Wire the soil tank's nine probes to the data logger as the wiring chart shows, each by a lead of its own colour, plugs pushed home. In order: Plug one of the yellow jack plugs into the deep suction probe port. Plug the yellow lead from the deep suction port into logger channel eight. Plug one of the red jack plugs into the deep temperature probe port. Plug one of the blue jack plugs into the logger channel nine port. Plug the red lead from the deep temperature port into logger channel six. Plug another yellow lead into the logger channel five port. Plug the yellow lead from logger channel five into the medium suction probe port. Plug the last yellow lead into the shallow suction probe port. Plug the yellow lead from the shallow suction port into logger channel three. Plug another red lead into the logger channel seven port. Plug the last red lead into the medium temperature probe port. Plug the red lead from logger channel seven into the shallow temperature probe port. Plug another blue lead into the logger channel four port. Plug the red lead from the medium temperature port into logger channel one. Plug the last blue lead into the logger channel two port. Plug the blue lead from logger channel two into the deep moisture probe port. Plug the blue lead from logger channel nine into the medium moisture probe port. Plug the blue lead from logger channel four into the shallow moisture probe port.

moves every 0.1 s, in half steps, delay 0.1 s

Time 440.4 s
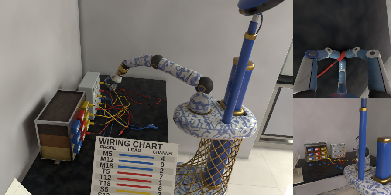C530 R445748700448585504465474590015t500485631i515508632m487507632e530661643

Ri495498498
hold
hold
R504486500i498499501m502497498
R508460500
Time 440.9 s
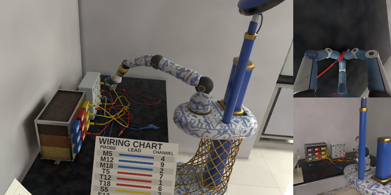C530 R445747700448585504465475590012t500485631i511506630m488507632e530660643

R514430498t500502499i500500501e504446480
R522418494t500502500i501500502m502498499e508434474
R528416486i501500501e516424474
R532418478t500502499m502497498
